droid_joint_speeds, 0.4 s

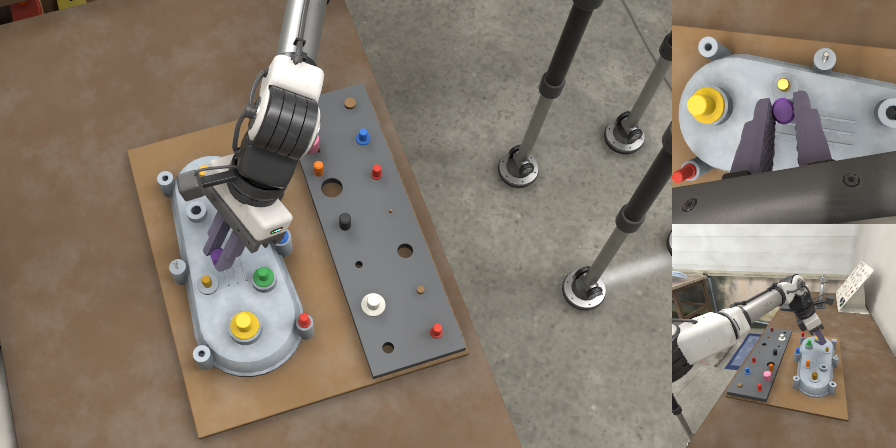R joints 29 92 -82 91 70 -75 -133, 878 188 105, 50 15 -85, 28 -96 -1, 16. Torso joints 569. Base. Camera 885 650 1134, -14 -39 -91, -93 36 -1

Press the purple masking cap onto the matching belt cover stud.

[-0.10, -0.03, -0.02, -0.20, -0.02, 0.05, -0.10, 0.88, 0.000, 0.000, 0.000, 0.000]
